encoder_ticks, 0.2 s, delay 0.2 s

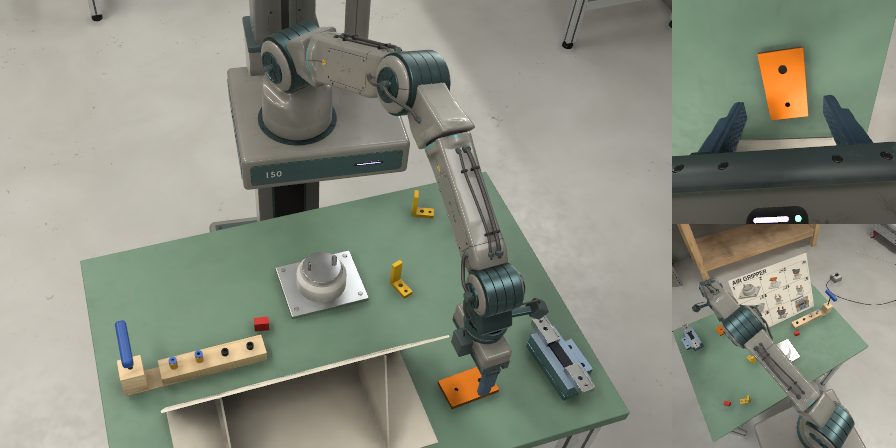R joints -26 57 -17 63 17 62 89, 687 199 71, -1 1 -100, 99 15 -1, 78. Torso joints 505. Base. Camera 1357 -195 1292, -63 14 -76, 19 98 3
1753,2700,1853,2770,2242,2753,3064,78,505,0,0,2048

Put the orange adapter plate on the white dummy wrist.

1759,2751,1869,2767,2244,2704,3035,78,505,0,0,2048
